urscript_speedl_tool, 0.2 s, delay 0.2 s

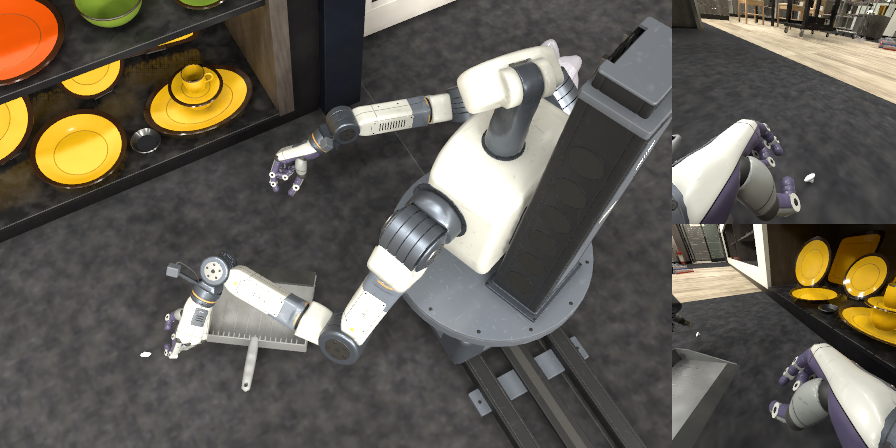R -121 1604 979, -22 78 -59, -96 -9 25, 13, tips 15 27 125, 15 66 125, 6 44 75, -10 40 66, -22 39 60. L -384 1645 596, -67 74 -6, -9 0 100, 18, tips 17 -23 107, 17 -70 108, 6 -44 74, -10 -40 66, -21 -39 59. Base. Camera 1731, 1 88 48, 100 -1 0

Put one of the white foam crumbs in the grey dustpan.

speedl(in_tool([0.000, 0.000, 0.000, 0.00, 0.00, 0.00]), a=5) # right
rq_move(222) # right
set_thumb([0.000, 0.000, 0.000]) # right
set_index([0.000, 0.000, 0.000]) # right
set_middle([0.000, 0.000, 0.000]) # right
set_ring([0.000, 0.000, 0.000]) # right
set_little([0.000, 0.000, 0.000]) # right
speedl(in_tool([0.009, -0.005, 0.191, 0.00, -0.39, 0.00]), a=5) # left
rq_move(206) # left
set_thumb([0.000, 0.000, 0.000]) # left
set_index([0.000, 0.000, 0.000]) # left
set_middle([0.000, 0.000, 0.000]) # left
set_ring([0.000, 0.000, 0.000]) # left
set_little([0.000, 0.000, 0.000]) # left
set_base([0.000, 0.000, 0.00])
